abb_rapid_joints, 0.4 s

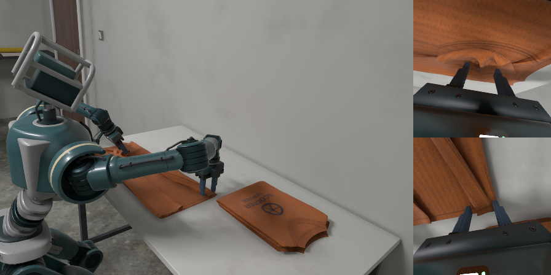R joints 109 39 -119 85 -73 76 -50, 525 -241 829, -1 -1 -100, 100 0 -1, 48. L joints 118 71 -122 140 63 -69 73, 401 252 850, 50 0 -87, 2 100 0, 56. Torso joints 260. Base. Camera -230 -1034 1491, 63 69 -37, 76 -65 8
T_ROB_R: MoveAbsJ [109.4,39.1,-119.5,85.0,-73.0,75.6,-50.3], vmax, fine, tool0;
T_ROB_R: g_MoveTo 47.5;
T_ROB_L: MoveAbsJ [118.1,70.6,-121.7,139.7,62.9,-69.4,73.3], vmax, fine, tool0;
T_ROB_L: g_MoveTo 55.6;
Set_torso [259.7];
Set_base [0.0,0.0,0.0];

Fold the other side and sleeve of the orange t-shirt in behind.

T_ROB_R: MoveAbsJ [109.3,39.0,-119.4,84.5,-72.9,75.7,-50.6], vmax, fine, tool0;
T_ROB_L: MoveAbsJ [115.8,68.5,-122.1,138.0,60.7,-67.9,74.8], vmax, fine, tool0;
T_ROB_L: g_MoveTo 51.6;
Set_base [0.1,0.0,0.0];
